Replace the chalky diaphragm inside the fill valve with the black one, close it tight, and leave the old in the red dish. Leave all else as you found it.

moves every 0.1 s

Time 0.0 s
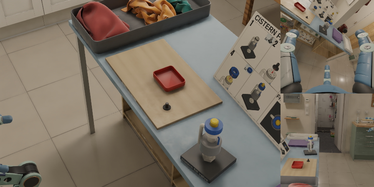C544 R417696421588531535542481411142t500418647i571541647m429541647e367638477

hold
B501498500
B504494500
B509489500
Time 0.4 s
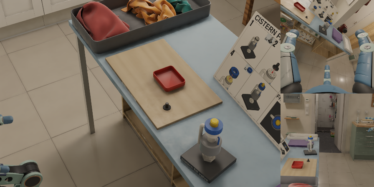C544 R418696420588531535542481411142t500418647i571541647m429541647e368638476

B513484500
B517478501
B520474501
B523470500
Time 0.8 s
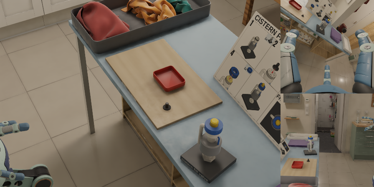C544 R429696414588531535542481411142t500418647i571541647m429541647e378638471

B525467500
B527465501
B528464501
B528464501
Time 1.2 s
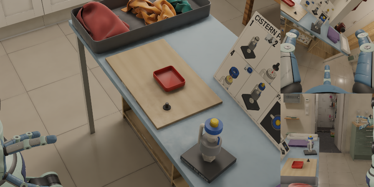C544 R447696405588531535542481411142t500418647i571541647m429541647e395638462

B527464501
B526466500
B524469500
B522472501
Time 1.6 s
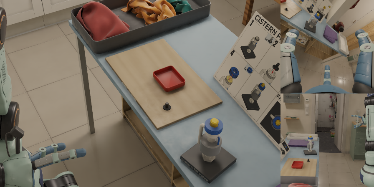C544 R463696396588531535542481411142t500418647i571541647m429541647e411638453

B519476501
B515480500
B511485500
B507490500
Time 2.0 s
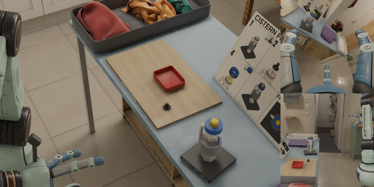C544 R472696391588531536542481411142t500418647i571541647m429541647e421638447

hold
hold
hold
hold
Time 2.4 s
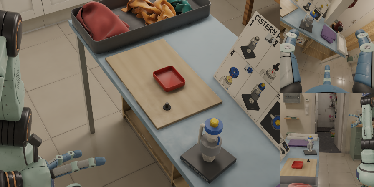C544 R472696391588531535542481411142t500418647i571541647m429541647e422638447

hold
hold
hold
R512502510508499507500t500511500i491495500m509495500
R525504521516497515500t500512500i490494500m510494500
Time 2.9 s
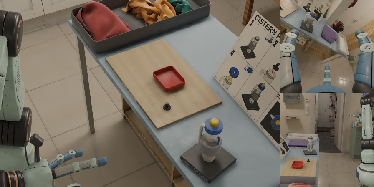C544 R474697393587533537543487411142t500421647i569540647m431540647e423638448

R536505530520497520500t500511500i491495500m509495500
R540506535522498523500t500507499i491495499m509495499
R542506536522499527500t500506500i491495500m509495500
R543506536520501531500t500505500i491495500m509495500
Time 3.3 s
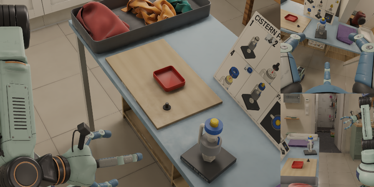C544 R490700407571546553543531415113t500434647i555532647m445532647e426638453

R543506537516506535500t500506500i490494500m510494500
R543506538512512537500t500507500
R543505540507519537500t500508500i496498500m504498500
R543505539502523535500t500508500i498499500m502499500
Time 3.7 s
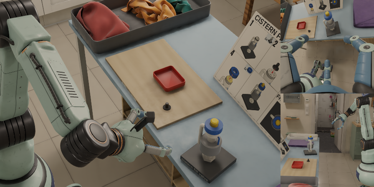C544 R509703424549569554503561420094t500442647i546527647m454527647e428638458

R543505540498527534500t500500501i494497500m506497500
R544506540495530532500t500509500i481489497m519489497
R544506540492532529500t500502500i500499500m500500499
R544507539491532526500i505503500m495503500
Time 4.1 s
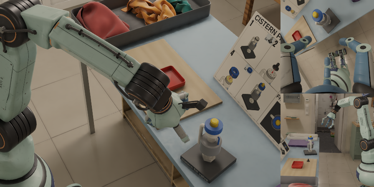C544 R527707440528591532443542429072t500449647i535520646m465521646e433640461

R544510538490531522500
R544513539490531519500
R541517538490529515500
R538520535491525512500
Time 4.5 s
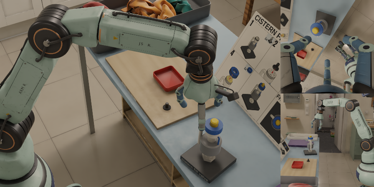C544 R545712456508599509409511459088t500448647i545526646m455526646e453649462

R532520529493520508500
R524518521495514505500
R512511511
R504504503500502500500
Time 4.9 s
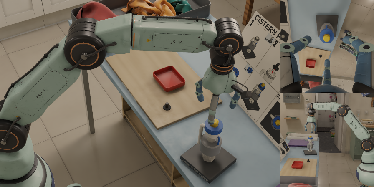C544 R555720466500600500402500479088t500448647i545526646m455526646e468660465

hold
hold
R501511499t500504499i496497500m504497500
R503523497
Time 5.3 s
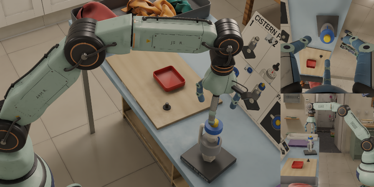C544 R556721465500600500402500480087t500448647i544526646m456526646e468660465

R503532497t500505500i496497500m504497500
R502534498t500505500i496498500m504498500
R501528499t500505500i496498500m504498500
R500520500t500505500i496498500m504498500
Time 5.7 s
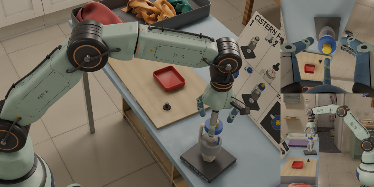C544 R557735464500600500402500480074t500455646i539523646m461523646e470661465

R500511500t500505500i496498500m504498500
Rt500505500i496498500m504498500
Rt500505500i496498500m504498500
Rt500505500i496498500m504498500
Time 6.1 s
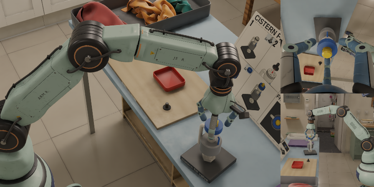C544 R557737464500600500402500479064t500461646i535520647m465520647e470662465

Rt500505500i496497500m504498500
Rt500505500i496497500m504497500
Rt500505500i496497500m504497500
Rt500505500i496498500m504497500
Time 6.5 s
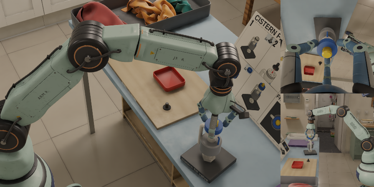C544 R557737464500600500402500479053t500467646i530517647m469518647e470662465

Rt500502500i496498500m500501500
Rt500499500i496498500
Ri499499500
Rt500512496i487493495m515491495
Rt500523491i474485487m528483487
Rt500530486i465480478m537478479
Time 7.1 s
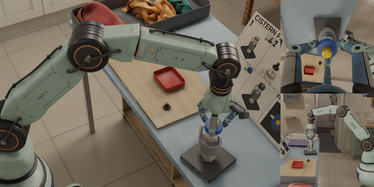C544 R557737464500600500402500479047t500469646i526515646m471518646e470662465

Ri466481479
Rm535479480
hold
Rt500528487
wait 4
R499499501
hold
hold
R500499501500477500500
R500499501500453500500
R499499501500445500500
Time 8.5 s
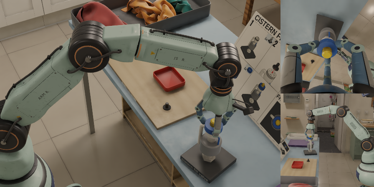C544 R557737464500600500415500448046t500470646i526515646m472518646e470662465

R499499500500445500500
R499499500500445499500
R499499500500445499500
R499499499500445500500
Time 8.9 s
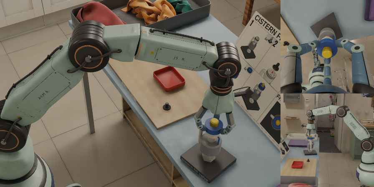C544 R557737465500600500481500402046t500470646i526514646m472518646e470662465

R499499499500444500500
R499499499500445499500m534478480
R499499498500445499500
R499499498500444500500
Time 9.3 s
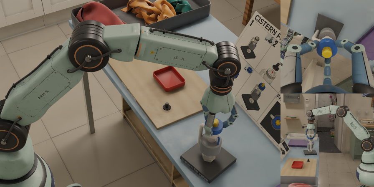C544 R557737465500600500560500420046t500469646i526514646m472517646e470662465

R499499498500445500500
R500499498500444499500
R500499497500444499500
R500499497500445499500
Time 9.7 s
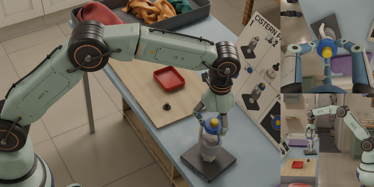C544 R556737465500600500600500491046t500470646i526514646m472517646e470662465

R501499497500445500500
R501499497500445500500
R501499498500445499500
R502499498500445499500
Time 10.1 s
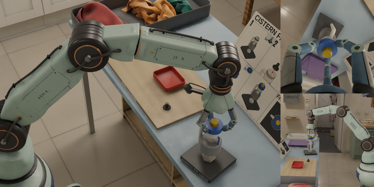C544 R556737465500600500573500568046t500470646i526514646m472518646e470662465

R502499498500445499500
R502499498500445499500
R502499499500445499500
R502499499500445500500
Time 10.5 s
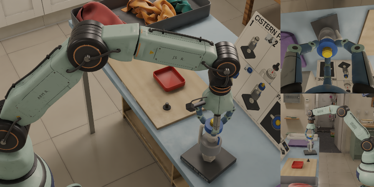C544 R556737465500600500498500600046t500470646i526514646m472518646e470661465

R502499499500445500500
R502499500500444499500
R502499500500444499500
R502499500500444499500
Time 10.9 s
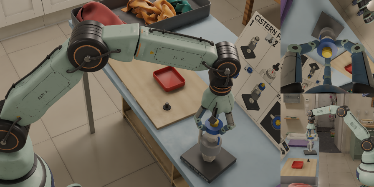C544 R556737464500600500424500565046t500470646i526515646m472518646e470662465

R501499501500449500500
R501499501500468500500i466482479m533477480
hold
hold
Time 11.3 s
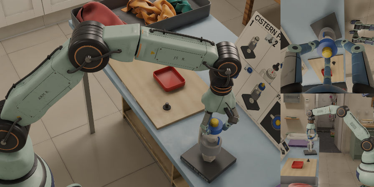C544 R556737464500600500403500522046t500470646i526515646m471517646e470662465

R500499501500500500500
hold
hold
Rt500522491i474486486m527482486
R501499501500502500500t500508498i490495497m510494497
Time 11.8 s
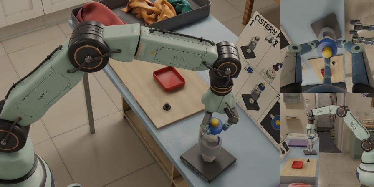C544 R556737464500600500402500522046t500469646i526515646m471517646e470662465

Rt500499500i501500500m499500500
R500499501500506500500t500497500i502501500m497501500
R500500501500526500500t500495500i503502500m496502500
R500500501500548500500t500494500i505504500m495501500
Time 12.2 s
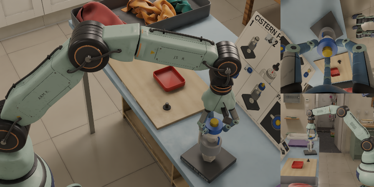C544 R556737465500600500412500548055t500465646i530517646m468519646e470662465

R500500500500557500500i505504500m498500500
R500500500500558500500
R500500500500559500500i501501500
R500500500500559500500
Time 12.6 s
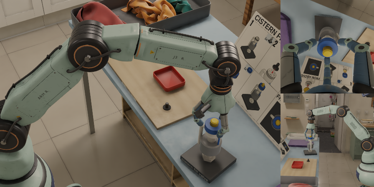C544 R556737465500600500482500598061t500461646i534520647m466519646e470661465

R500500500500560501500
R500500500501559501500
R500500500500559500500
R500500500500559500500
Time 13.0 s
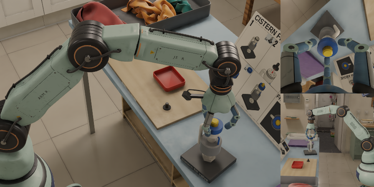C544 R556737465500600500566500575061t500461646i534520647m466519646e470662465

R500500500500559500500
R500500500500558501500
R500500500501558501500
R500501500500559500500
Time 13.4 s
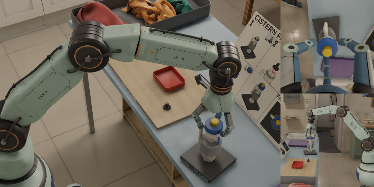C544 R556737465500600500600500496061t500461646i533520647m466519646e470662465

R500500500500560500500
R500500500500559500500
R500500500500559500500
R500500500500559500500
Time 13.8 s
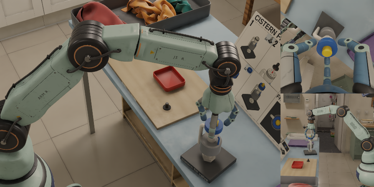C544 R556737465500600500560500420061t500461646i533520647m466519646e470662465

R500500500500560500500
R500500500500555500500
R500500500500534500500
R500500500500512500500
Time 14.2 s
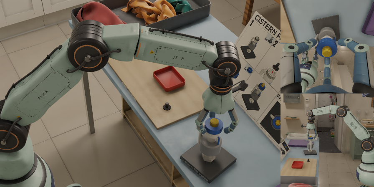C544 R556737465500600500500500400061t500461646i533520647m466519646e470662465

hold
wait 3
Rt500504500i496497500m504498500
R500500500500499500500
Rt500504500i496497500m504498500
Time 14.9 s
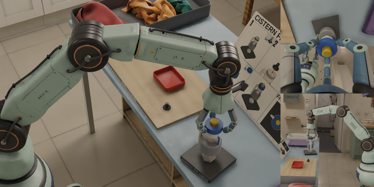C544 R556737465500600500501500400054t500465646i530517646m469517646e470661465

R500500500500499500500t500504500i496498500m504498500
R500500500500498500500t500504500i496498500m504498500
Rt500499500i499500500m500501500
R500500500500499500500t500509497i487492495m513493495
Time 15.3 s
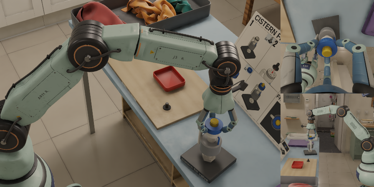C544 R556737465500600500503500400051t500466646i529517647m471517647e470661465

R500500500500495500500t500521492i474485487m526485487
R500500500500474500500t500529487i465479479m535480479
R500499500500452500500t500528488m534481480
R499499500500443500500i467480480
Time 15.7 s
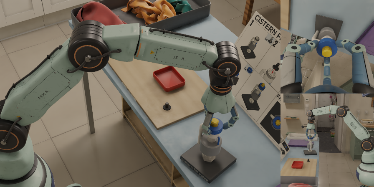C544 R556737465500600500549500413046t500468645i527516646m472515646e470662465

R499499500500442500500
R499499500500440500500
R500499499500440499500
R500499499500441499500
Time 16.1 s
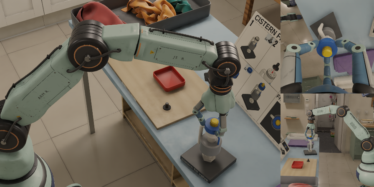C544 R556737465500600500599500483046t500469645i527515646m472515646e470661465

R500499499500441500500
R500499499500441500500
R500499499500440499500
R500499499500441499500
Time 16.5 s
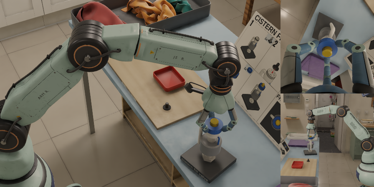C544 R556737465500600500575500566046t500469645i527515646m472515646e470661465

R500499499500441500500
R500499499500440500500
R501499499500441499500
R501499499500441499500
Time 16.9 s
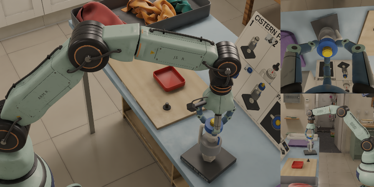C544 R556737465500600500496500600046t500469645i527516646m472516646e470662465

R501499500500441499500
R501499500500441499500
R500499500500440499500
R500499500500441500500m535482481
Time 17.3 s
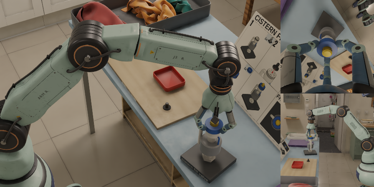C544 R556737465500600500420500560046t500469645i527516646m472515646e470661465

R501499500500445500500
R500499500500465500500
R500499500501488499500
hold
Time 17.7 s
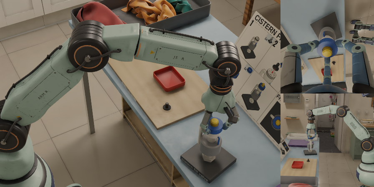C544 R556737465500600500402500522046t500469645i527516646m472516646e470662465

R500499500500500500500
hold
Rt500520492i474484486m527485486
R500499500500501500500t500507498i490494497m510495497
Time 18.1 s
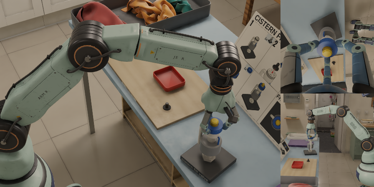C544 R556737465500600500402500522047t500469645i527516646m472516646e470662465

Rt500499500i501500500m499500500
R500500500500501500500t500497500i502501500m497501500
R500500500500506500500t500496500i503502500m496502500
R500500500500526500500
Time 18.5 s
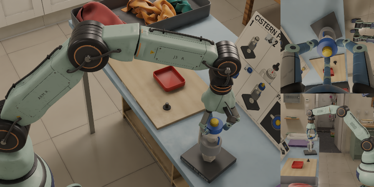C544 R556737465500600500405500532054t500465646i530518646m469518646e470662465

R500500500500547500500t500499500
R500500500500556501500t500499500i502501500
R500500500500559501500t500498500i502501500m499501500
R500500500500560500500i502501500
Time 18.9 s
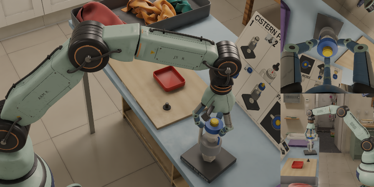C544 R556737465500600500461500592058t500463646i532519646m468519646e470662465

R500500500500559500500t500498500
R500500500500559501500t500499501
R500501500500560501500
R500501500500560500500
